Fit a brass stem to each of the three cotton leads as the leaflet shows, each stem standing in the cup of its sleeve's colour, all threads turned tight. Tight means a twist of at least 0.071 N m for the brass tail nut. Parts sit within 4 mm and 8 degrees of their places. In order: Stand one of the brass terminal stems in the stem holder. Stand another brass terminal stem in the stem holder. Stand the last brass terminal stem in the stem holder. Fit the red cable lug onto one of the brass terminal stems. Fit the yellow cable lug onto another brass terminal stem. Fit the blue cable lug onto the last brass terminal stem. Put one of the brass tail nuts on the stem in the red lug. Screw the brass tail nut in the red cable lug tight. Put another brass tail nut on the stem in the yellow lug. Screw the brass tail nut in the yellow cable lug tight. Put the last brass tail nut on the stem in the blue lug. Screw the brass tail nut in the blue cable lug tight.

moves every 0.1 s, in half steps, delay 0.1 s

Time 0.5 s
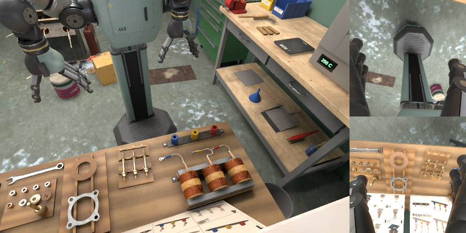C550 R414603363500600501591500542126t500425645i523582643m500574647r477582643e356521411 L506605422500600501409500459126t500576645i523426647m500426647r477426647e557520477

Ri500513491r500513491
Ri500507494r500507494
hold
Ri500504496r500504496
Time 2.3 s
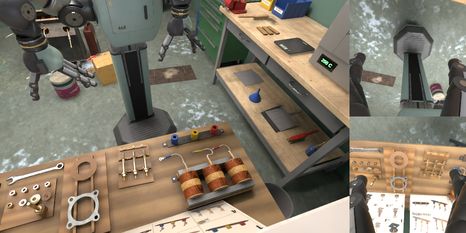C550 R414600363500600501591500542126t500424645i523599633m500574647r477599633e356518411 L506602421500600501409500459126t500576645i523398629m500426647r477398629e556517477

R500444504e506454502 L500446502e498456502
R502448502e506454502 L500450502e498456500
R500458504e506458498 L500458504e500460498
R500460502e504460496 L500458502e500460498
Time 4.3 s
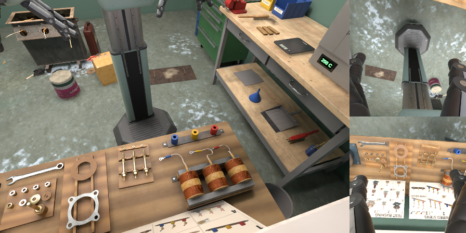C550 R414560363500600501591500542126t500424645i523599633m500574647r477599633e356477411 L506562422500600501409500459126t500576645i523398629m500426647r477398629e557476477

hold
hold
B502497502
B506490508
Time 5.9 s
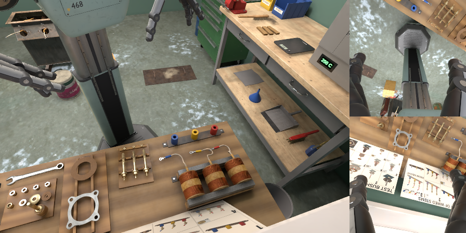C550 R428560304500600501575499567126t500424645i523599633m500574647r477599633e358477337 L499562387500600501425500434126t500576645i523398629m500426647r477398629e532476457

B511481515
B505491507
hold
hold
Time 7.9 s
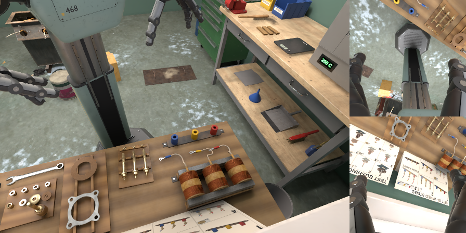C550 R430558297507600502566494575126t500424645i523599633m500574647r477599633e356478325 L499562383500600501427500431126t500576645i523398629m500426647r477398629e528476452

R494484500499480484500e465506513
R494482502499478482500e461510511
R494480502500476478500e457514512
R496480504498474476500e455518514
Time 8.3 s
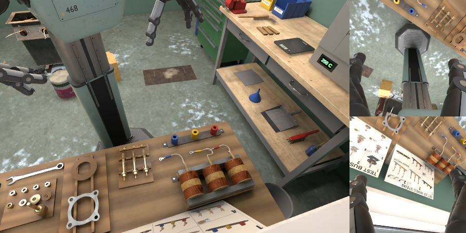C550 R429554296519598504552486584126t500424645i523599633m500574647r477599633e347479328 L499562383500600501427500431126t500576645i523398629m500426647r477398629e528476452

R498478506496470474500e453522514
R499478508496468472500e453526514
R499478510494466470500e451530512
R499480510491466469500e451538510
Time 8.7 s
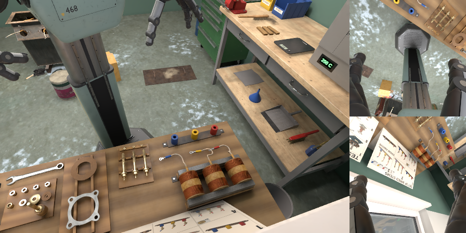C550 R429550297538592509527480594126t500424645i523599633m500574647r477599633e336484331 L499562383500600501427500431126t500576645i523398629m500426647r477398629e528476452

R499484510491468469500e452544508
R497492508491468469500e454552504
R495502506491470469500e458558499
R494516502492476473500
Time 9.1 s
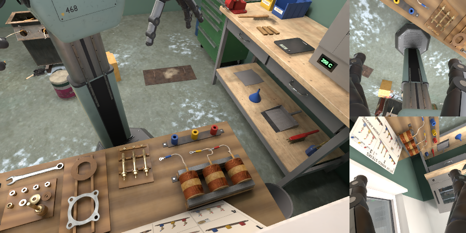C550 R429547298556582515499483599126t500424645i523599633m500574647r477599633e325494333 L499562383500600501427500431126t500576645i523398629m500426647r477398629e528476452

R494532500494480476500
R496550502498482480500e476580480
R503564508501484484500e486582475
R511572515501484488500e498582470
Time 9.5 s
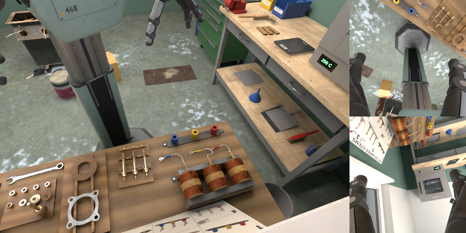C550 R428556298567571522481488597126t500424645i523599633m500574647r477599633e317510331 L499562383500600501427500431126t500576645i523398629m500426647r477398629e528476452

R520576524499482490500e507580467
R529574534499478492500e519576462
R538572543498474494500e531570457
R542572551496470494500
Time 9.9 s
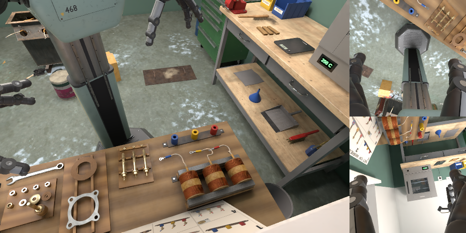C550 R433573304568566533465490593126t500424645i523599633m500574647r477599633e318527324 L499562383500600501427500431126t500576645i523398629m500426647r477398629e528476452

R547568556494466497500
R545564563492464499500e556554451
R544560567490462499500e559532455
R538552567486460499500e563520455
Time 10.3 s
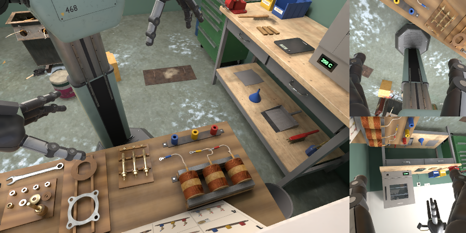C550 R443587316560565546442495581126t500424645i523599633m500574647r477599633e328540315 L499561383500600501427500431126t500576645i523398629m500426647r477398629e528476452

R532552568484458501500e569514456
R525550564484458503500e573506458
R517548557482458505500e573496464
R508546550481460508500e572484468
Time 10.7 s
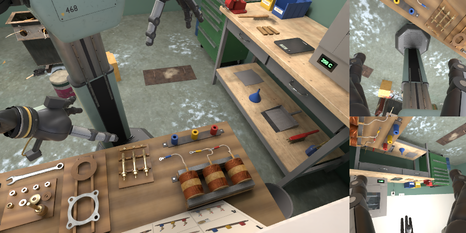C550 R449599330543572555419503559126t500424645i523599633m500574647r477599633e342543306 L499562383500600501427500431126t500576645i523398629m500426647r477398629e528476452

R499542540479460508500e570478470
R490538531479460508500e566478475
R486536523479462508500e563468483
R481532514479464510500e561466485
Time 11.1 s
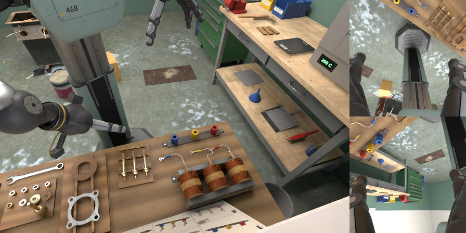C550 R448609337522582553405505531126t500424645i523599633m500574647r477599633e357539300 L499562383500600501427500431126t500576645i523398629m500426647r477398629e528476452

R476528502477464510500e555462487
R473524494479468512500e553460492
R473518490481472512500e550460496
R473516486481474510500e546462500
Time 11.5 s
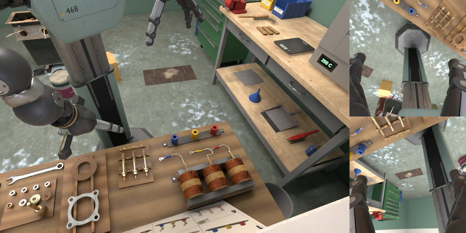C550 R443616337503590543400501505126t500424645i523599633m500574647r477599633e368531298 L499561383500600501427500431126t500576645i523398629m500426647r477398629e528476452

R472512482483476509500e538466501
R472508478483478511500e536466501
R474504478485482509500e530472504
R478502482487484509500e524472502
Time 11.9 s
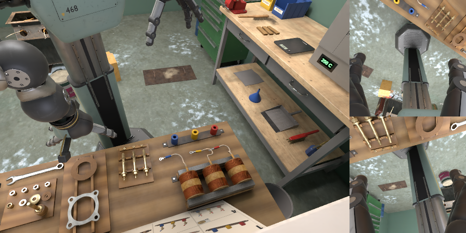C550 R437619332490595530401493488126t500424645i523599633m500574647r477599633e376523298 L499562383500600501427500431126t500576645i523398629m500426647r477398629e528476452

R483500483491488507500e522476504
R485498485493490507500e518480503
R489498491494494504500e514486503
R492498495494496502500
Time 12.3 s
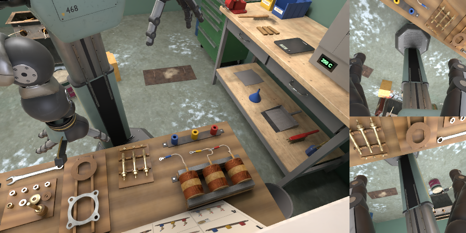C550 R433619328483596523403487480126t500424645i523599633m500574647r477599633e379518299 L499561383500600501427500431126t500576645i523398629m500426647r477398629e528476452

hold
hold
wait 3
R498498504
hold
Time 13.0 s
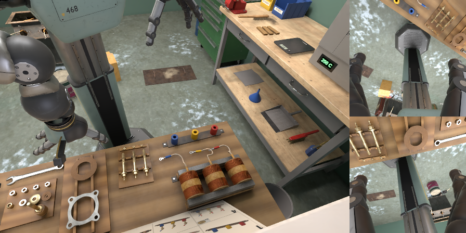C550 R432619327482596521403486479126t500424645i523599633m500574647r477599633e380516299 L499562383500600501427500431126t500576645i523398629m500426647r477398629e528476452

hold
hold
R504504504t500503500m500497500 L508506501500486500500t500497500m500504500e498496498
R508510503t500507500m500493500 L520516500500470500500t500493500m500507500e496494502
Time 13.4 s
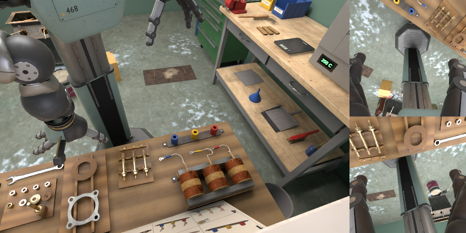C550 R432619327482596521403486479126t500424645i523599633m500574647r477599633e380516299 L499562383500600501428500430126t500575645i523398629m500426647r477398629e528476452

R512514503t500510500m500490500 L532524499500454500500t500490500m500510500e506506500
R514516503t500511500m500489500 L540528499500444500500t500489500m500510500e518520497
R516518503t500510500m500490500 L548534498500432500500t500490500m500511500e526528494
R516520503t500508500m500489500 L552538498500424498500t500492500m500511500e528532494
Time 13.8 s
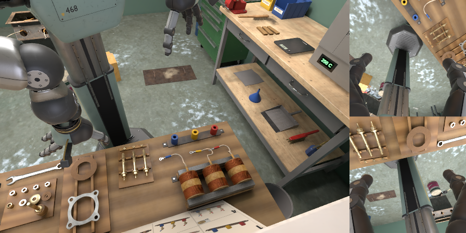C550 R435622327482596521403486479109t500435645i523599633m500562647r477599633e383518299 L506567382499600501458501409109t500565645i523398629m500438647r477398629e529478452

R518522503500498500500t500506499m500489499 L554542498500418498500t500494500m500511500e528534494
R520524502t500506499m500489499 L554542496500418498500t500494500m500511500e526534494
R522528502t500506500m500489500 L556542495500418498500t500494499m500511498e525536492
R522530502t500507500m500489500 L556542497500418498500t500493499m500511494e526536494
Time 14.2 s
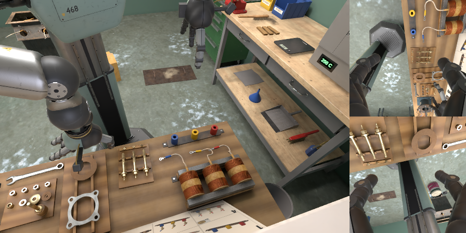C550 R439628327481596521403486478089t500443645i523599633m500549646r477599633e389520299 L519577381500600501518501402089t500557646i523398629m500451647r477398629e535485451

R526532502t500508500m500489501 L556542497498418498500t500492499m500511490e524536494
R528536504t500509500m500488500 L556542497498416498500t500491500m500511487e523538492
R528536504t500509500m500488500 L554540496498418498500t500491497m500510489e521538490
R530536502t500509500m500488500 L554542496500418500500t500491494m500510493e519538488
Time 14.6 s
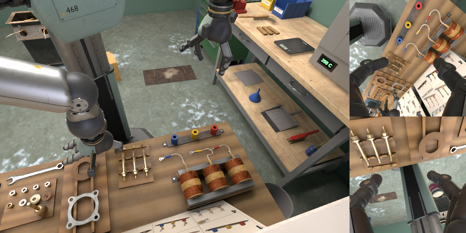C550 R445636328481596521403486478068t500451645i523599633m500537647r477599633e397525299 L531586379500600501573501432066t500549645i523398629m500466635r477398629e540493451

R528536502t500509500m500488500 L554542498500418500500t500491491m500511497e517538489
R526534502t500509500m500488500 L554542496500418498500t500491488m500510499e515538489
R524532502t500509500m500495500 L554542496500418498500t500490488m500510499e515538489
R522532502t500511500m500495500 L554542496498418498500t500490492m500505500e515540491
